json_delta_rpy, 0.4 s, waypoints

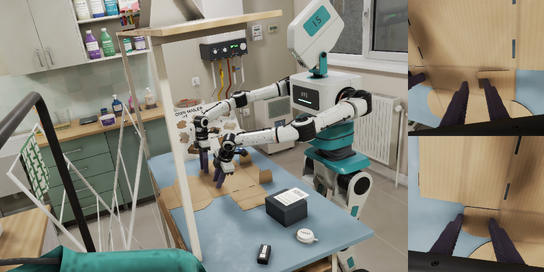R 647 -200 16, 11 7 -99, 4 100 8, 53. L 652 8 35, 19 -41 -89, 3 91 -41, 30. Base. Camera 1037 1250 773, -26 -90 -36, -93 33 -15

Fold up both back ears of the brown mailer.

{"right": {"position": {"x": 0.0, "y": -0.1, "z": 0.0}}, "left": {"position": {"x": 0.4, "y": 0.0, "z": -3.6}, "rotation": {"roll": -0.2, "pitch": -0.1, "yaw": 0.0}}}
